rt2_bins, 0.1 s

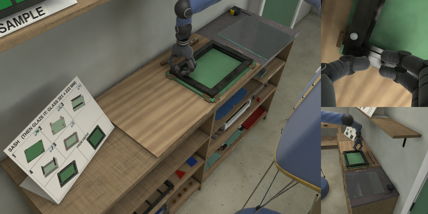R 757 -292 64, 0 0 -100, -98 -18 -1, 16, tips 0 -19 157, 15 20 160, -15 19 160. Base. Camera 163 823 1124, 37 -58 -73, -84 -54 0

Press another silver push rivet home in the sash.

0 128 128 125 128 128 128 225 128 128 128 128 128 128 128 128 128 128 128 128
